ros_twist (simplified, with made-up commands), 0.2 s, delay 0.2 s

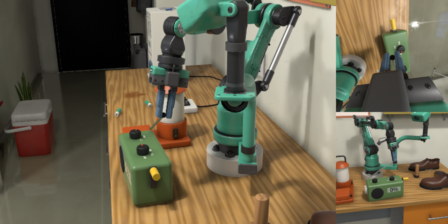R 149 175 1064, 13 18 -97, 90 38 20, 10. Camera -6 994 1366, 17 -93 -34, -99 -17 -3

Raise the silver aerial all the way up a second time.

twist: {linear: {x: 0.016, y: -0.030, z: 0.047}, angular: {x: 0.07, y: -0.06, z: 0.00}}
gripper: {position: 0.007}
